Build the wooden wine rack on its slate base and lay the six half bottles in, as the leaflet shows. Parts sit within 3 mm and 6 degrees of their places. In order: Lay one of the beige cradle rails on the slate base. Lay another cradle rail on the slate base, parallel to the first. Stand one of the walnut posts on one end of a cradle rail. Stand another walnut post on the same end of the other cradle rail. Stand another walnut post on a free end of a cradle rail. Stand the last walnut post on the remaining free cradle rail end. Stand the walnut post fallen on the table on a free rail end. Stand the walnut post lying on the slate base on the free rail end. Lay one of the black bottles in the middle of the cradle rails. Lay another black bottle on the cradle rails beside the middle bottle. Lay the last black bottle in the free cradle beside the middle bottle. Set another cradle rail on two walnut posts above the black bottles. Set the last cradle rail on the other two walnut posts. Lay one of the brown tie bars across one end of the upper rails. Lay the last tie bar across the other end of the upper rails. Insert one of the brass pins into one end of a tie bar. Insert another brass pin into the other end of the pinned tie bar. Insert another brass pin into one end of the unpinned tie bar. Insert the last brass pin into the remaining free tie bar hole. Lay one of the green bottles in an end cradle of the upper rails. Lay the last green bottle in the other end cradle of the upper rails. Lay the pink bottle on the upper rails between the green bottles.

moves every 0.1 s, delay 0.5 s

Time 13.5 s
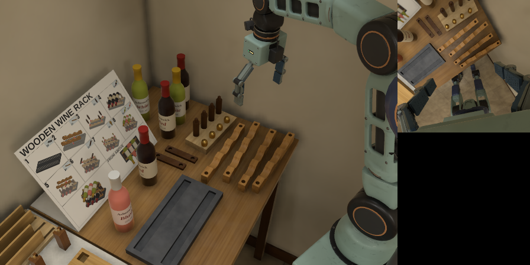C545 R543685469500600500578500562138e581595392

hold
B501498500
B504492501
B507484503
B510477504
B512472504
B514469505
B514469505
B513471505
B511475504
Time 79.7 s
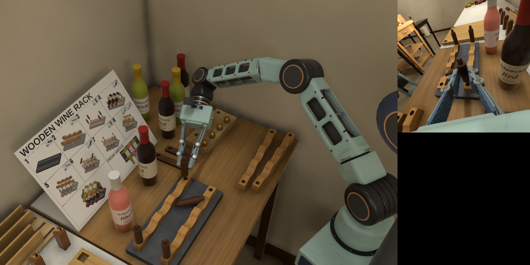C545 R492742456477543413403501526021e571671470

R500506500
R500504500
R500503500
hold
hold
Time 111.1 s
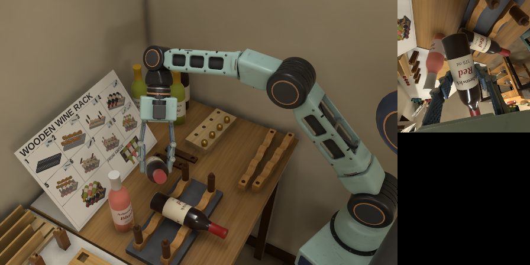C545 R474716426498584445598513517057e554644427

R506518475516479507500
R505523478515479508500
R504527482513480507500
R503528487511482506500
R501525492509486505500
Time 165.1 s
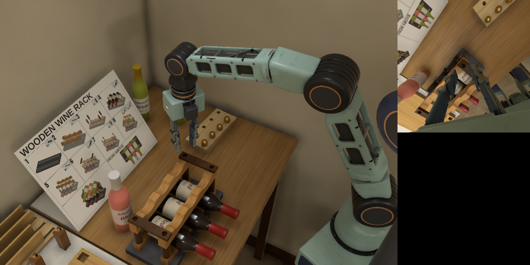C545 R495716458500600499592501539036e566631411

R511546529501513500500
R508547520501512500500
R503542511501509500500
R502532505501506500500
R501522501500504501500
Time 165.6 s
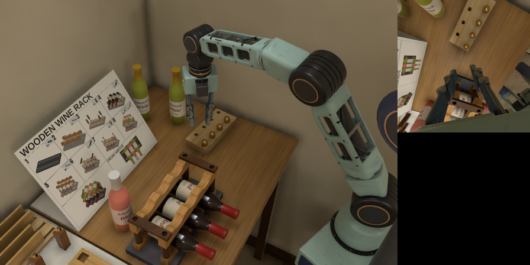C545 R505725485501600499600499508036e561637423

R500512500
hold
R499501500501500500500
hold
hold
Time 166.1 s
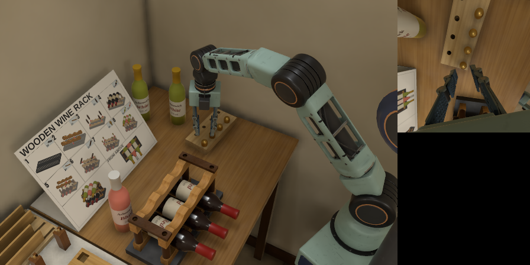C545 R508747493501600499600499490036e555643428

R500504500
R500510500
R500516500
R499517500
R500514500
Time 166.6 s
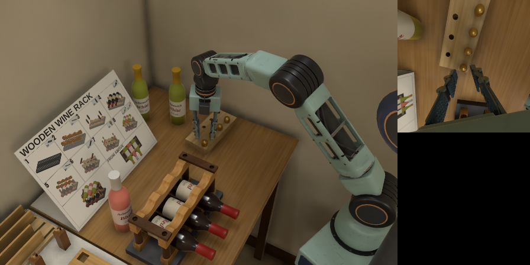C545 R508749493500600500599500489036e555644428

R500510500
R500505500
hold
hold
hold
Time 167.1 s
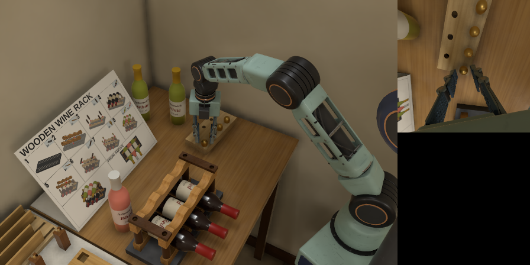C545 R507756493500600500599500489036e553646430

R500500500500500500479
hold
hold
hold
hold
hold
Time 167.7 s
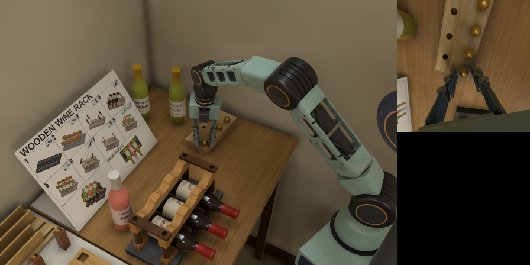C545 R508758493500600500599500489036e553647430

R500497500
R500492500500500500490
R500485500
R500480500
R498475495
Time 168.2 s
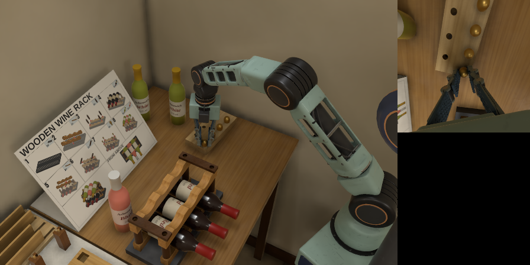C545 R508758493500600500599500489022e553647430

R495470486500499500500
R490466475500498499500
R486463465500497499500
R483461457500497500500
R483461454500497500500
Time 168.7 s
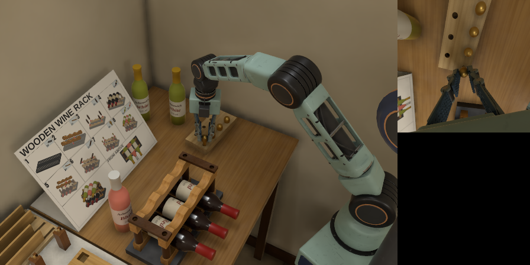C545 R507749492500600500599500489022e555643428

R483464455499497500500
R482466456499496500500
R485472461e505494481
R487479466499498500500
R490490476
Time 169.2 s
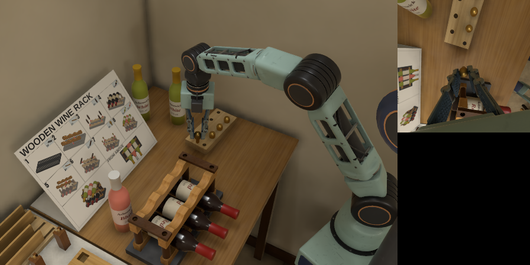C545 R500729473500600501600500495022e562634415

R494500487
R497504494500499500500
R499503498
hold
hold
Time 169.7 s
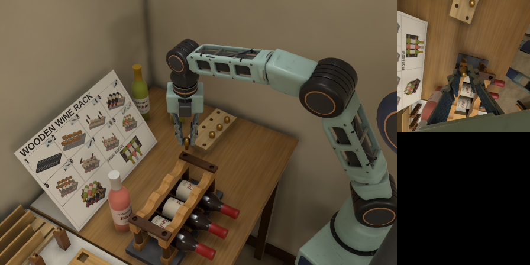C545 R492716453501600500600499499022e565631406

R501504500
R501508500
R501510500
R500510500
R500510500
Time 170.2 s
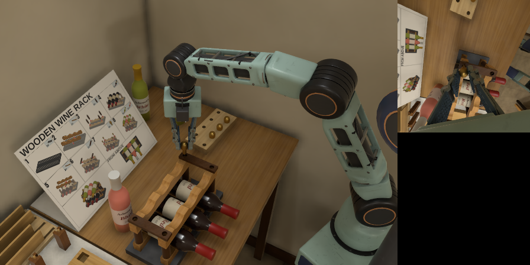C545 R492717452501600500600499500022e565631406

R500510500
R500509500
R500507500
R500505500
R500503500
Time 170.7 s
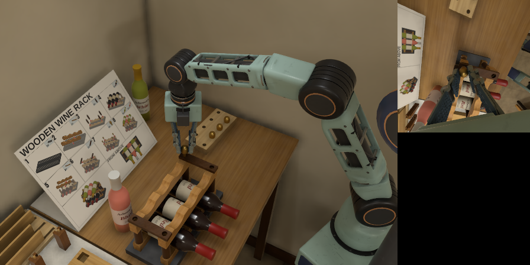C545 R492723452501600500600499500022e564631406

hold
R500502500
hold
hold
R500500500
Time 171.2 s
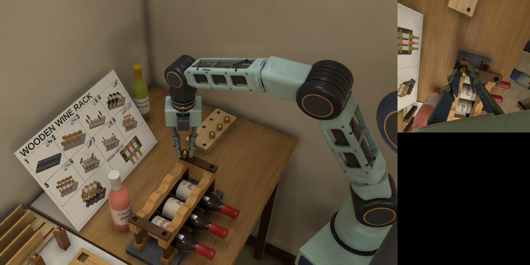C545 R492725452501600500600499500022e563632406

hold
hold
hold
R500500500500500500514
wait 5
R500499500
R500494500
R500488500
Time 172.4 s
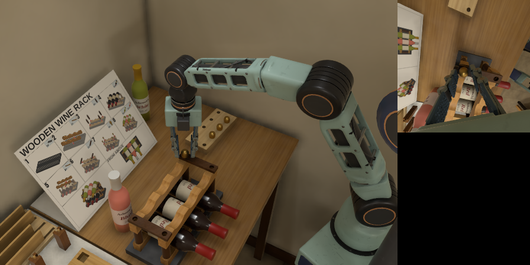C545 R492725452501600500600499500036e563632406

R501482501
R502480505499501500500
R506483513
R510492522500501500500
R515504534500502500500
R519516541500502500500
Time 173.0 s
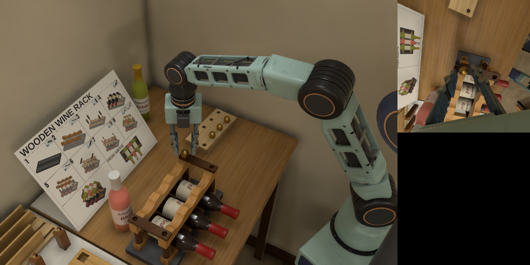C545 R492721452500600500600500500036e565631406

R520525546500502500500
R521530547500503500500
R521532547500503500500
R522533546500503500500
R520533544501503500500
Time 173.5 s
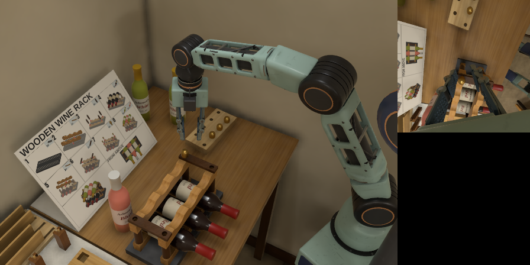C545 R498719466500600500600500497036e565632412

R519533541501503500500
R515530532
R510525523
R505519512501501500500
R502512504
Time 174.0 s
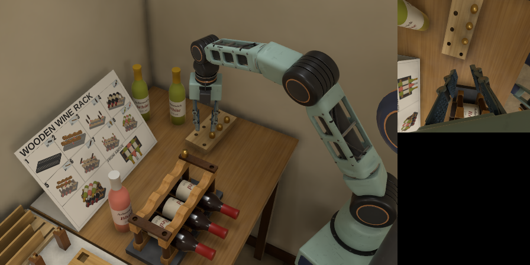C545 R510737492500600499600499491036e560639426

R501505501
hold
hold
hold
R499504500
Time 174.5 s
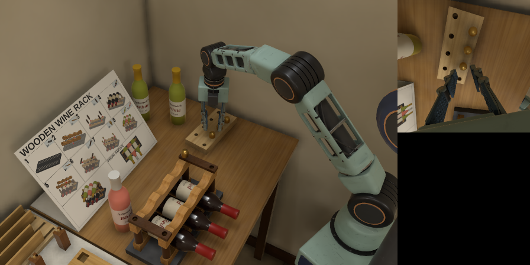C545 R515749503500600499599499489036e557645434

R499509501
R499515501
R499517501
R500514500501500501500
R500509500
R500504499
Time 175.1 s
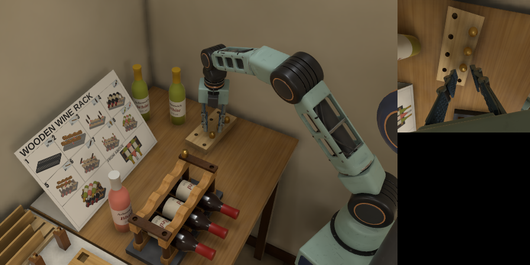C545 R515751503500600499599500489036e556646434

hold
hold
hold
R500500500500500500479
hold
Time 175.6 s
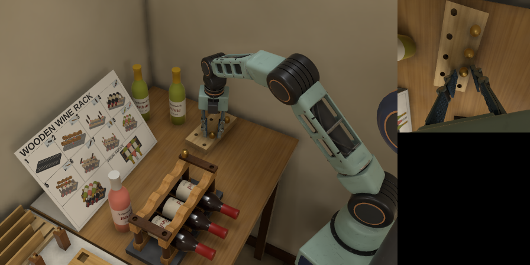C545 R514758503500600500599500489036e555648436

hold
hold
hold
hold
R500497500
R500492500500500500490
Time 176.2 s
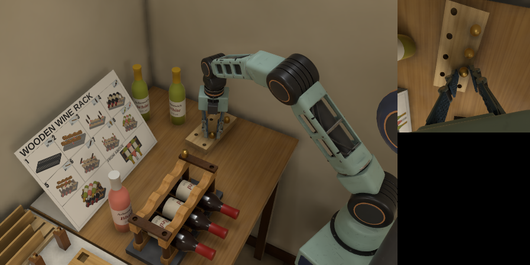C545 R514758503500600500599500489022e555648435

R500485500
R500480500
R500475494499499500500e503491490
R499472484e506486483
R498470470500499499500
R498468457500498499500
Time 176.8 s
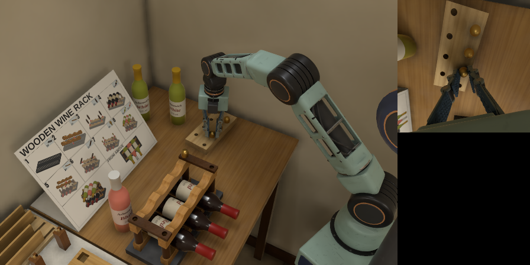C545 R514755503500600500599500489022e556646435

R498468450500497500500
R498469446499497500500
R497470445499497499500
R497471446499497499500
R497471445499497499500
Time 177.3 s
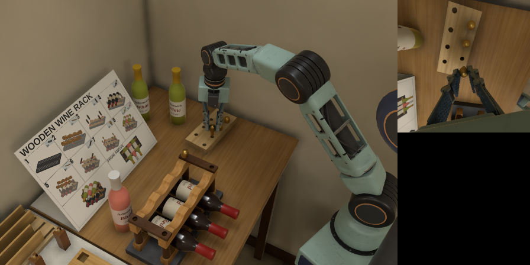C545 R514741493500600500600500491022e562637424

R497472447499497500500
R497476451
R498484458499498499500
R498493470
R498502483
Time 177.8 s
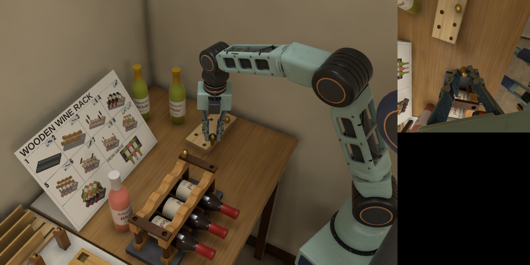C545 R513722461500600500600500497022e577625407

R499505493
hold
R500501499
R500500500
hold
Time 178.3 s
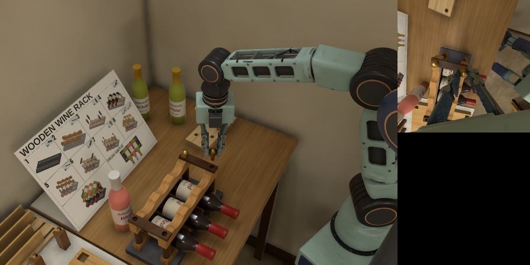C545 R512715442501600500600499500022e586622402

R500501500
R500502500
R499504500
R499505499501500501500
R500507499
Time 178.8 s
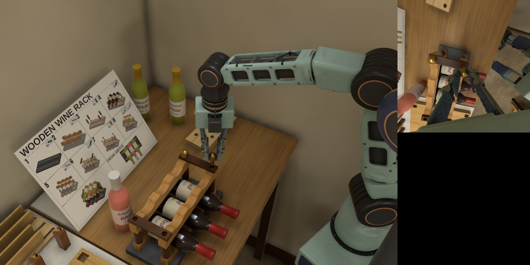C545 R512716441501600500600499500022e586622402

R500509500
R500510500
R500511500
R500509500
R500507500
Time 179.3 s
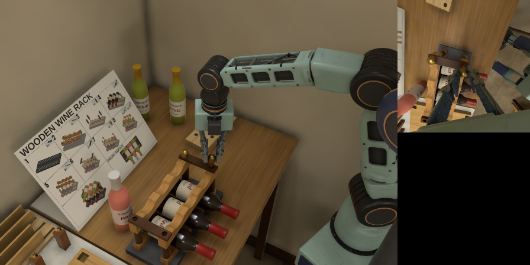C545 R511719440500600501600500500022e586622402

R500506500
R500504500
R500502500
hold
hold
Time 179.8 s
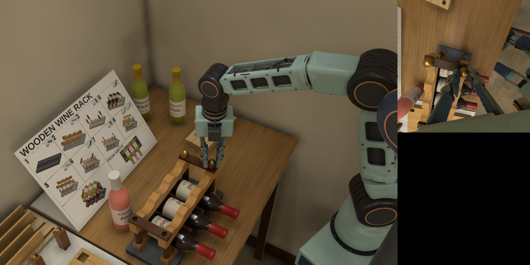C545 R511724441500600501600500500022e584622402

R500502499500500500514
hold
hold
hold
R500497501
R500492501
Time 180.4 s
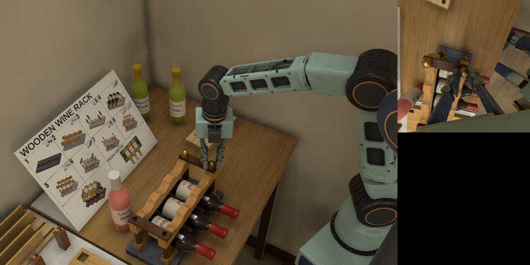C545 R511725441500600500600500500023e584622402

R500487501
R500483501
R501485508
R503492519
R505502531500501499500
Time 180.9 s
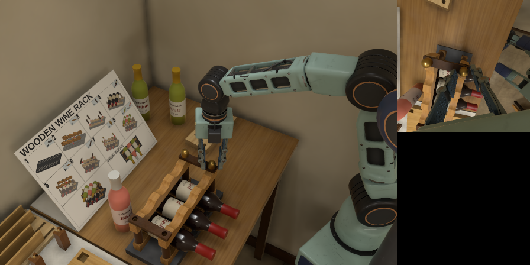C545 R511724441500600500600500500036e584622402

R506511542500502499500
R507518549500502500500
R507520553500502500500
R508521554500503500500
R508522554500503500500
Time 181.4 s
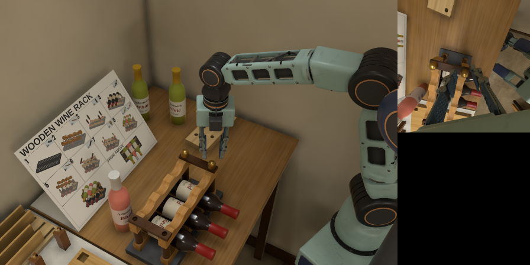C545 R513719448500600501600500500036e584623403

R508522554501503500500
R508522554501503500500
R508522553
R508522553501502501500e482525532
R506522546501502501500
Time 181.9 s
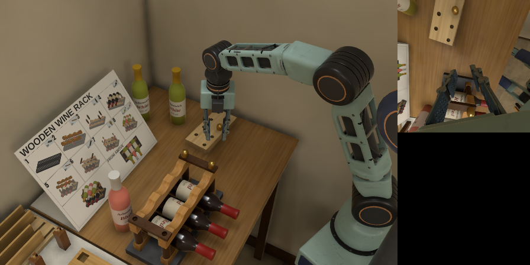C545 R516730477501600499600499495036e570630415

R505522535501502500500
R503519523
R501515512
R500509505
hold
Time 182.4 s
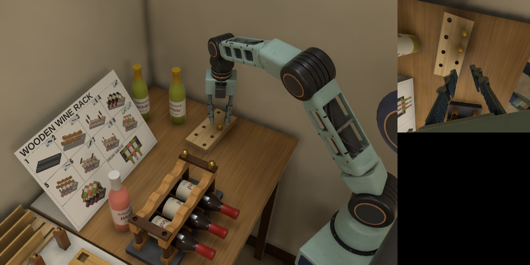C545 R520742506500600499600499491036e560643433

hold
hold
hold
R500505500
R500510500
